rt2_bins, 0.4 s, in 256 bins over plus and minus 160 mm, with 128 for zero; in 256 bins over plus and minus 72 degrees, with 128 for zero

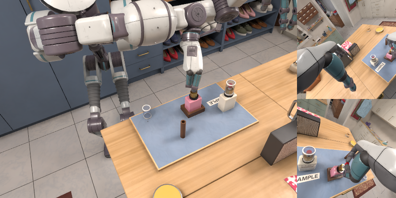R 521 412 1021, 6 -3 -100, 96 -28 7, 0, tips 24 43 133, 27 72 135, 9 56 79. L 456 699 1233, 0 0 -100, -100 0 0, 119, tips 21 14 152, 30 -130 154, 6 -130 154. Camera 1145 214 1606, -71 3 -70, 13 99 -8

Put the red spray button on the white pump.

0 128 129 123 128 127 128 255 128 128 128 128 128 128 128 128 128 128 128 128 128 128 128 0 128 128 128 128 128 128 128 128 128
